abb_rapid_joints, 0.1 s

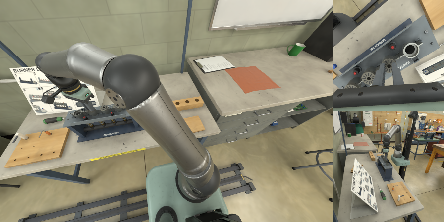R joints -48 29 1 78 0 73 79, 418 429 208, 0 1 -100, 50 87 0, 16. Torso joints 432. Base. Camera 4 133 635, 59 -12 -80, -20 -98 0
MoveAbsJ [-47.8,28.9,1.2,77.6,-0.4,73.4,78.8], vmax, fine, tool0;
g_MoveTo 15.7;
Set_torso [431.7];
Set_base [0.0,0.0,0.0];

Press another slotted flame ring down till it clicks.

MoveAbsJ [-47.8,29.5,1.2,78.3,-0.4,72.4,78.8], vmax, fine, tool0;
g_MoveTo 15.4;
Set_torso [430.7];
